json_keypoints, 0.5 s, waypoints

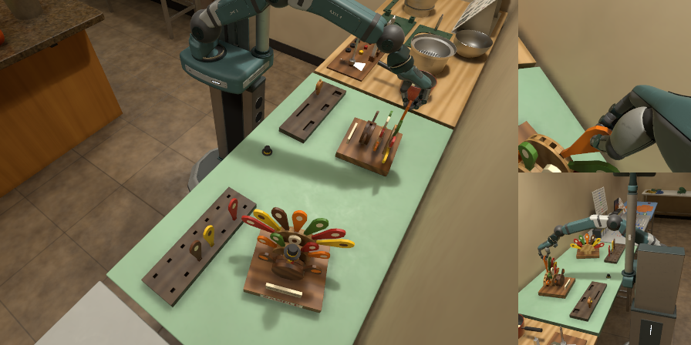R -51 760 249, 5 9 -99, -21 97 8, 2, tips 16 37 124, 20 55 126, 4 54 125. Base. Camera 887 787 920, -51 -33 -80, -56 83 1
{"arm": {"points": [-57.4, 748.9, 368.4, -48.9, 749.3, 248.2, -53.7, 771.0, 250.0], "thumb": [15.9, 37.1, 123.6], "index": [20.1, 55.2, 125.8], "middle": [3.6, 53.5, 125.1]}, "base": [0.0, 0.0, 0.000]}

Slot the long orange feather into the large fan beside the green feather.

{"arm": {"points": [-57.3, 747.5, 357.5, -48.9, 749.1, 237.4, -53.1, 768.6, 239.0], "thumb": [18.1, 54.3, 116.9], "index": [19.7, 43.3, 121.2], "middle": [4.2, 47.1, 122.1]}, "base": [-0.2, 0.0, 0.001]}
